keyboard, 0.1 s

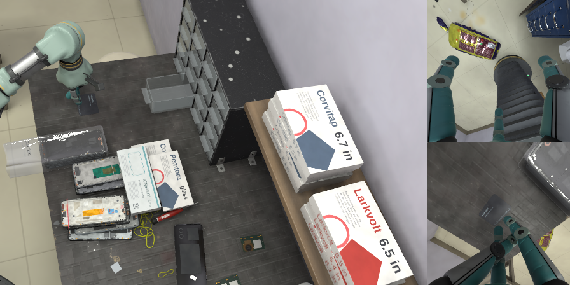R -182 1151 798, 9 100 3, -90 10 -43, 30, tips 0 34 130, 12 12 155, -15 8 156. L -643 974 656, 0 100 0, 95 0 31, 142, tips 0 82 147, 71 -41 147, -71 -41 147. Camera 1995, 15 85 50, 98 -17 0

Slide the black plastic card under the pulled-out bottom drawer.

R> a1 f2 w1
